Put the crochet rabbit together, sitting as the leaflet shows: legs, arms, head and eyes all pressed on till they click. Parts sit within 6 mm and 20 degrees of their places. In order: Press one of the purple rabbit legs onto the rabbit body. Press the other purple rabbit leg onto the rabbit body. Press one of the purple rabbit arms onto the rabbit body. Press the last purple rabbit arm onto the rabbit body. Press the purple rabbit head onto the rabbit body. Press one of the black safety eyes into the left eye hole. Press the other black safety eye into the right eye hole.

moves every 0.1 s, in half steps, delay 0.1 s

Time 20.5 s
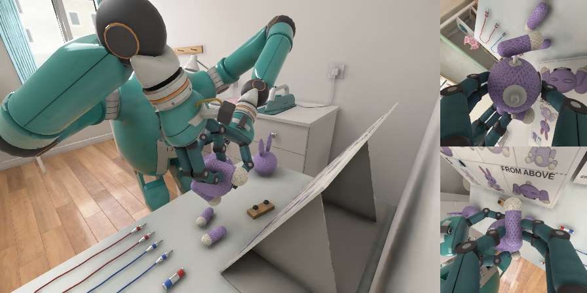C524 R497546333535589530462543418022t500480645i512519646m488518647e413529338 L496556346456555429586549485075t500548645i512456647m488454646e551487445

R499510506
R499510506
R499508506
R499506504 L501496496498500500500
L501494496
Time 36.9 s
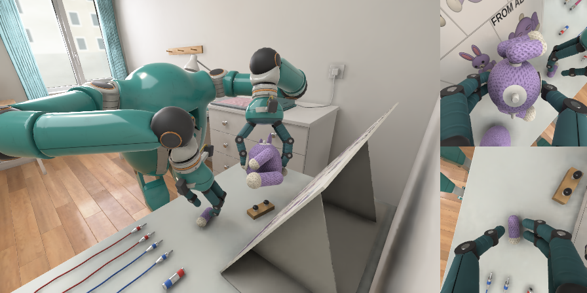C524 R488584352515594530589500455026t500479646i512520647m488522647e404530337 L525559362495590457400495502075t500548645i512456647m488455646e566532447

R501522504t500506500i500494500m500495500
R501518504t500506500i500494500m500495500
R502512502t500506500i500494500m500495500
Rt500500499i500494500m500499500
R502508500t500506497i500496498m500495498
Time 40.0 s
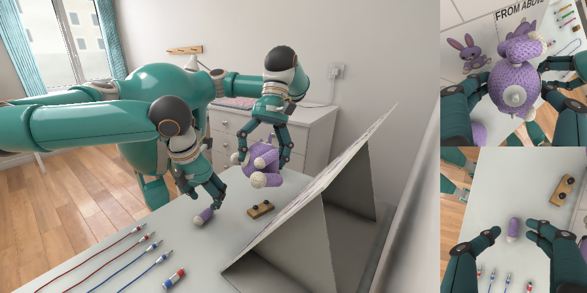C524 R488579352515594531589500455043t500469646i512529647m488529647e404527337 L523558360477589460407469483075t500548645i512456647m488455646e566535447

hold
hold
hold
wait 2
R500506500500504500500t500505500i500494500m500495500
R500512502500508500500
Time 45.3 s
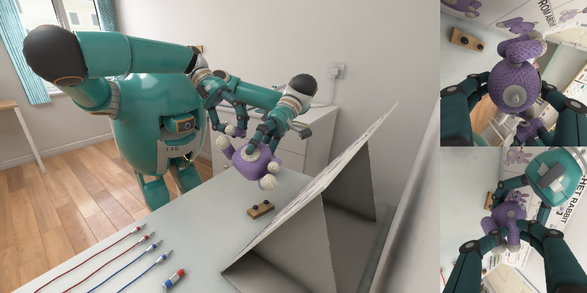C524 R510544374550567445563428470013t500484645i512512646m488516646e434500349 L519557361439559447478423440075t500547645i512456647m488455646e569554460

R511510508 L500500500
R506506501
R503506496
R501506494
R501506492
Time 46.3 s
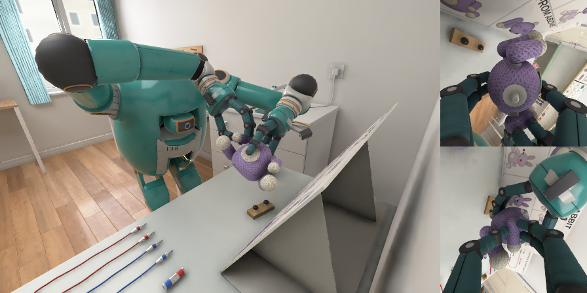C524 R513548373549568446563429469013t500484645i512512647m488516646e435502348 L519558361439559446478423440075t500547645i512456647m488455646e569554459

hold
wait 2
R500502498t500512495i500490496m500490496
R500500500t500499500i500499500m500499500
R500498502t500499500i500502500m500501500
R499496504t500498500i500503500m500503500
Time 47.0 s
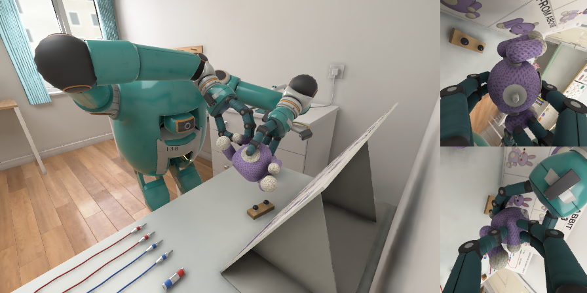C524 R513548373550568446563429469016t500482645i512513647m488517647e435502348 L519558361439559447478423440075t500547645i512456647m488455646e569554459

R495492509t500497500i500504500m500504500
R491486517t500492500i500511500m500508500
R488480528502500500500t500484500i500518500m500515500
R486478536502502498500t500477501i500524500m500521500
R492486525t500474501i500527500m500525500 Le509482507
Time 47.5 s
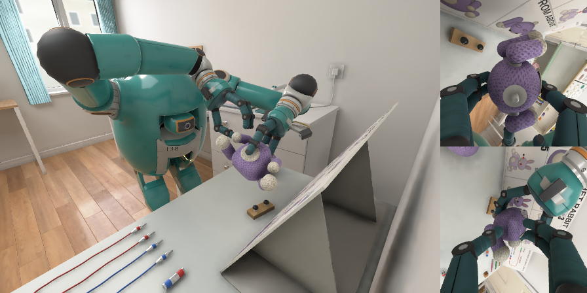C524 R510544378550568446563429468047t500467646i512530647m488532647e436499350 L519557361439559447478423440075t500547645i512456647m488455646e569554460

Rt500475500i500528500m500527500e501488506 L500500500e516462513
Rt500474499i500527499m500525499 L500500500e516452513
Rt500483499m500518499 Le514452512
Ri500510499 L500500502e512452512
R499502504502500500500t500496500 Le509456509
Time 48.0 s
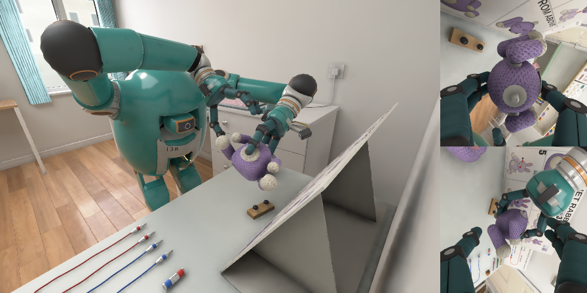C524 R510543380550568446563429468113t500435646i512564647m488564647e437497351 L518558361439559447478423440075t500547645i512456647m488455646e573542463

R502506529509502497500 L500500502498504498500
R505512557515506494500m500501500 L497502504499510494500
R509522572519510495500 L495506507498516488500
R513528571519510493500 L492504511495522483500
R512528565522510491500 L492506513493526479500
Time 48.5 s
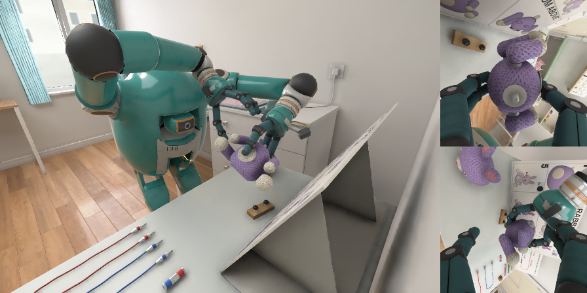C524 R512548396550573453556432453116t500432646i512565647m488566647e447499356 L517559363439564453462424447075t500547645i512456647m488455646e573538461

R511524558524510491500 L490506513493528479500
R511518550524510491500 L490508513495528479500
R510510542524510491500 L490506513495528479500
R507502531524510491500 L490506513495528479500
R505496521524512491500 L490508513493528479500
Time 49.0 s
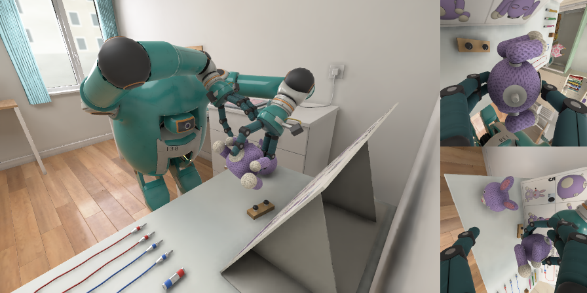C524 R514551408551578465545441433116t500432646i512565647m488566647e454504360 L515561367442574466435433465075t500547645i512456647m488455646e571536457

R504492515524512491500 L490508513493528479500
R504490513524510491500 L490506513495528479500e494480485
R504488511524510491500 L490506513495528477500
R502488510524510491500 L490508513493528477500
R502488512524510491500 L490506513493528479500
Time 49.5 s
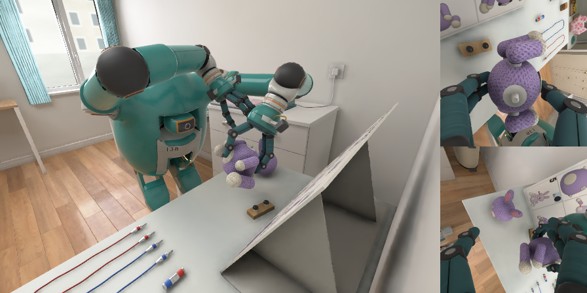C524 R515549411554581477534453418116t500432646i512565647m488566647e453508357 L512563370451583475417446486075t500547645i512456647m488455646e569532452

R502490512524510491500 L490506513495528479500
R504490511524512491500 L490508515495528479500
R502490510524512491500 L488508514495528479500
R503498507524510491500 L490506513493528479500
R504508503522510491500 L490506513493528479500
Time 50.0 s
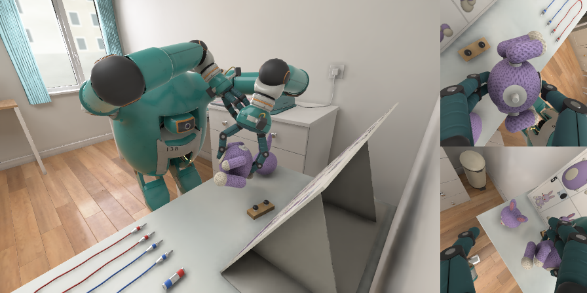C524 R516546414559580489522471407116t500432646i512565647m488566647e451512354 L510566374463591482407465512075t500548645i512456647m488455646e567529448

R505524495522510491500 L488508514495528479500
R506538487524510491500 L490508515495528479500
R508554477523510493500 L490508515495528479500
R508564471521510493500 L490506513495528479500
R511568469517510493500 L488510514493528479500
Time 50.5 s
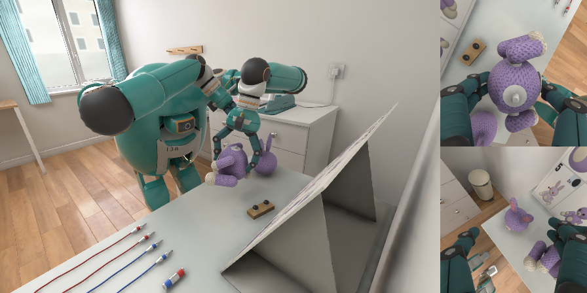C524 R519558410564577500511491401116t500432646i512565647m488566647e443528347 L507568378478597485409485538075t500548645i512456647m488455646e564526445

R512566472515508494500 L488514514493528479500
R515556480511504496500 L492530513496522483500
R518546489507502497500 L495546509498516488500
R517532495504502499500 L495548505499510494500
R514518498 L497536504
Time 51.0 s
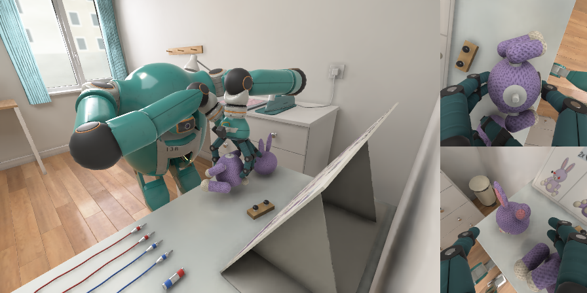C524 R523572405567574503506500400116t500432646i512565647m488566647e438541345 L505577380490598485416499555075t500548645i512456647m488455646e563528442

R508508499 L500528502
L500522502
L500514500
L500510500
L500508500
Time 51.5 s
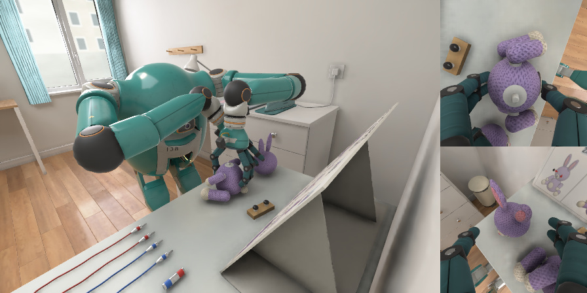C524 R524573405567575504506500400116t500432646i512565647m488566647e439542346 L505583381490598485416499555075t500548645i512456647m488455646e563531443

L500506500
L500504500498500500500
hold
hold
R503504505t500504500i500496500m500497500 L500500500t500477497i500518498m500518498
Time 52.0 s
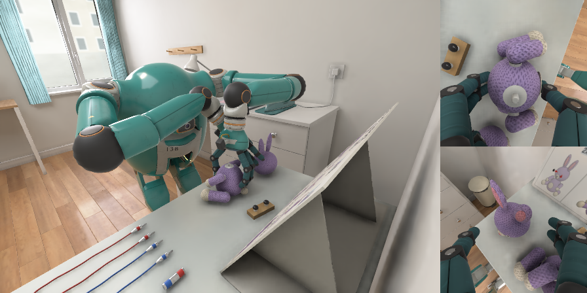C524 R524573405567574504506500400116t500432646i512565647m488566647e439542346 L505583381490598485416500555075t500548645i512456647m488455646e563532443

R506510511t500506500i500495500m500495500 Lt500491500i500507500m500507500
R512516512i500495500m500495500 Lt500501500i500499500m500499500
R515520508i500495500m500495500 Lt500502500i500498500m500498500
R518524503t500502500i500495500m500495500 Lt500503500i500497500m500497500
R520524499500500498500i500495500m500495500 Lt500503500i500496500m500496500
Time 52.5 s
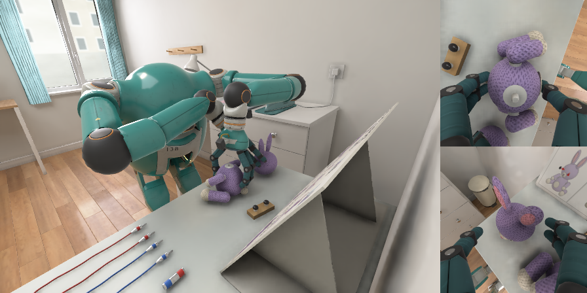C524 R527578407566575504506500400103t500439646i512558647m488559647e442545348 L505583381490598484416500555081t500550645i512454647m488452646e563532443

R521524497t500503500i500495500m500495500 L503490496504500503500t500512500i500488500m500488500
R519522495t500503500i500495500m500495500 L505476493507500507500t500517500i500482500m500483500
R517518496t500503500i500495500m500495500 L508458487512500512500t500520500i500477500m500479500
R514516498t500503500i500495500m500495500 L513442484518500515500t500513500
R508512499t500504500i500495500m500495500 L515430478516508515500
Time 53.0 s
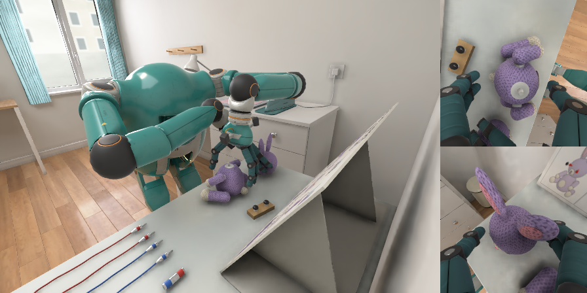C524 R533584406567574504506500400091t500443646i512550646m488551646e443549349 L507572378480598495418486555126t500573646i512428647m488428646e562529441

R504506501t500504500i500495500m500495500 L520424475510516514500t500502500
R502502500t500504500i500495500m500495500 L522434477500522510500
Rt500504500i500495500m500495500 L521448481491526505500e493474493
Rt500504500i500495500m500495500 L519460483488528500500e498476502
Rt500499500i500495500m500499500 L519464483486528500500
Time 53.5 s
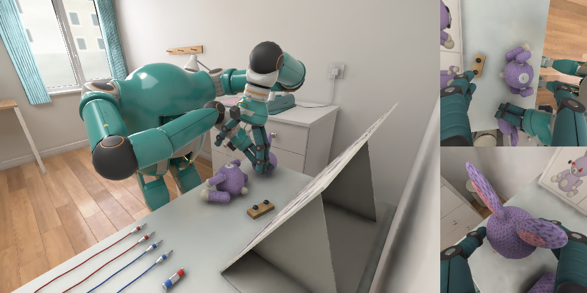C524 R533584407567574504506500400082t500447646i512544646m488547646e443549350 L512558373474596498432483571126t500574646i512427647m488427646e560522439

Rt500499500i500495500 L519466483486528500500
Rt500506500i500497500m500496500 L519466485486528500500
Rt500519499i500491499m500488499 L517464484486526500500
Rt500528497i500484498m500481498 L519464485486526500500
Rt500529496i500480497m500479498 L519466485486528500500
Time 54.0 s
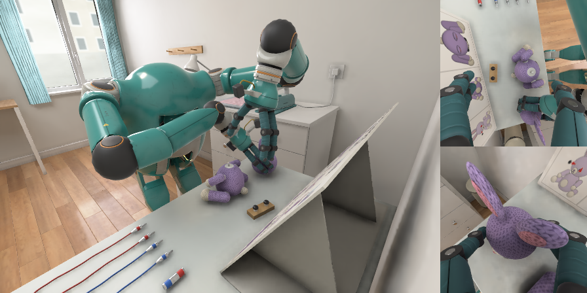C524 R533584406567574504506500400078t500449645i512542646m488546646e443549350 L517548369473596492453494588126t500574646i512427647m488427646e559518439

R500498500t500529497i500478497m500476498 L519466485486528500500
R500484500 L517466482484528500500
R500466500 L517466484486526500500
R496440497m500476497e503456492 L514470486488524500500
R491418495500498500500e498440488 L512474488490520500500
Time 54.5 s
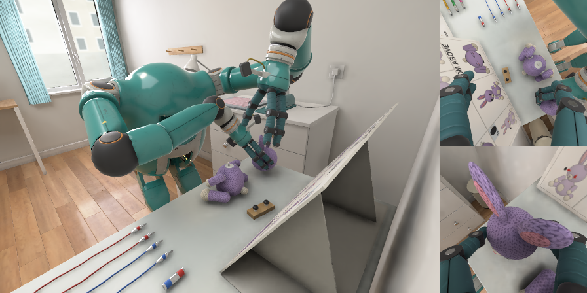C524 R533576406567574504506500400077t500450645i512542646m488546647e444544349 L521538364470594487477507597126t500574646i512427647m488427646e558515438

R470418485500492500500 L509482491492514501500
R449426476500486500500 L507488495494510501500
R438446470500484502500 L503492496
R436464470500482502500
R449480476500486502500 L500500500
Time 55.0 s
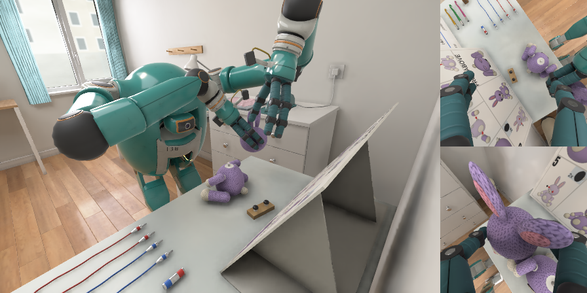C524 R519559400566574512518500402077t500450645i512542646m488546646e430533341 L523535363468594485485511598126t500574646i512427647m488427646e557514437

R468488483500492500500
R485494492500496500500
hold
hold
hold
hold
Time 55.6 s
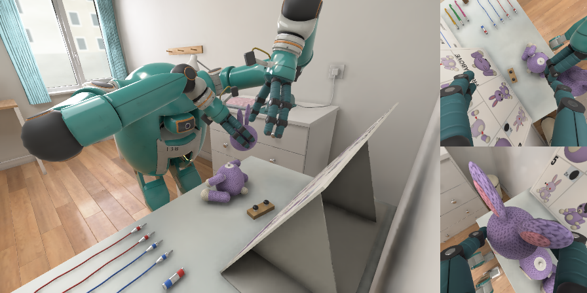C524 R515557398566574514522499402077t500450645i512542646m488546646e424532340 L523535363468594485485511598126t500574646i512427647m488427646e557514437

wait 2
R485502481
R472504461
R467504454
R468504459500502500500
R473504464
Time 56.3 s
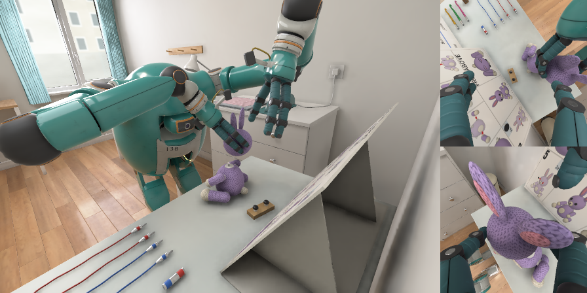C524 R508558389566574514521499402077t500450645i512542646m488546646e412532337 L523535363468594485485511598126t500574646i512427647m488427646e557514437

R477504466
R480504471498502500500
R483504477
R488504486
R493504491
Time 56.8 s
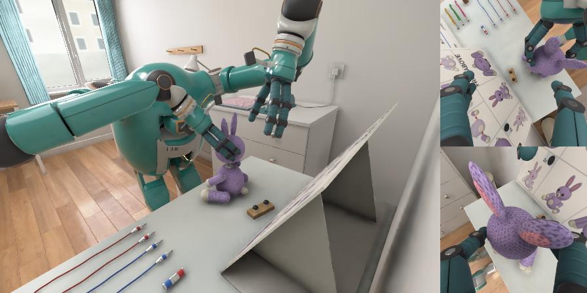C524 R503559382566574512520498402077t500450645i512542646m488546646e402533337 L523535363468594485485511598126t500574646i512427647m488427646e557514437

R497506495
R500506498
R500508500
R500510500
R500512500
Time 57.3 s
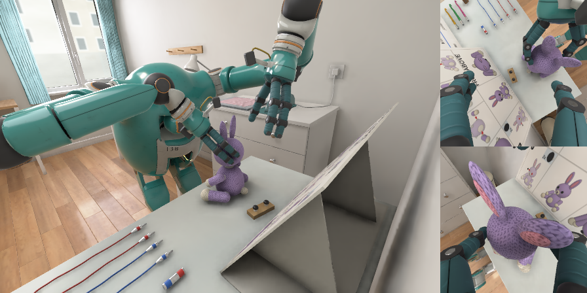C524 R503561381566574512520498402077t500450645i512542646m488546646e401534337 L523535363468594485485511598126t500574646i512427647m488427646e557514437

R500514500
R500520500
R500524500
R498522500
hold
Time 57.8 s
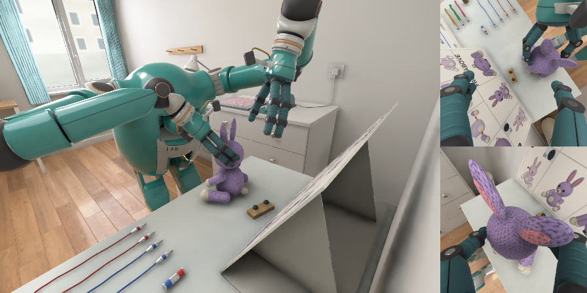C524 R503563381567573512520498402077t500450645i512542646m488546646e401535337 L523535363468594485485511598126t500574646i512427647m488427646e557514437

hold
R500510500502500502500t500522498i500483498m500482498 L500504502500502500500t500496500i500504500m500505500
R500506500t500507500i500494500m500494500 L497508506500504500500t500495500i500505500
R500502500t500499500i500501500m500501500 L492518515500510502500m500505500
R498498500t500498500i500502500m500502500e500490500 L484528524501516504500t500496500i500504500m500505500
